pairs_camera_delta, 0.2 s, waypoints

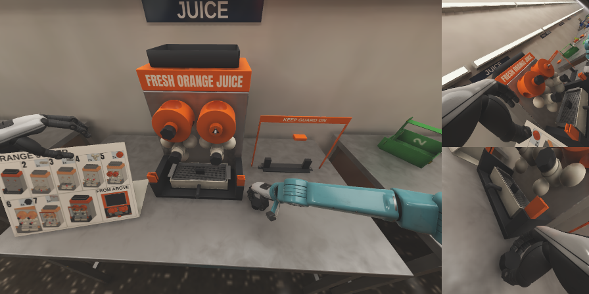R 147 228 611, 0 77 63, -51 -55 67, 37, tips 15 21 124, 24 73 125, 6 73 125. L -391 -8 402, 37 36 86, -53 84 -12, 54, tips 15 -13 125, 23 -81 125, 6 -81 126. Base. Head 3 39. Camera 592, 0 -77 -63

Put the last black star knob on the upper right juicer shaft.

R: position x=+0 y=-14 z=-12 rotation rx=+0.5 ry=-0.2 rz=-0.2 grip=-15 thumb thumb_x=+1 thumb_y=+21 thumb_z=-5 index index_x=-1 index_y=-11 index_z=-2 middle middle_x=+0 middle_y=-13 middle_z=-3 | L: position x=+0 y=+0 z=+0 grip=+1 thumb thumb_x=+0 thumb_y=+1 thumb_z=+0 index index_x=+0 index_y=+0 index_z=+0 | base forward=+0 left=+0 turn_left=+0.0 | head pan=-0.1 tilt=+0.0
